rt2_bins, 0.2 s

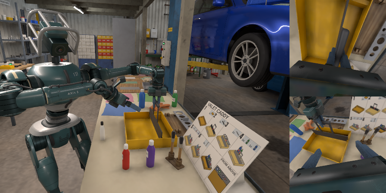R 469 149 270, 18 79 -58, 98 -22 0, 110. L 434 415 184, -1 -1 -100, 66 75 -1, 16. Base. Camera 1032 -444 588, -60 74 -31, 77 64 4

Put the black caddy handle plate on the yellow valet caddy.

0 128 128 128 128 128 128 0 128 128 124 128 128 128 255 128 128 128
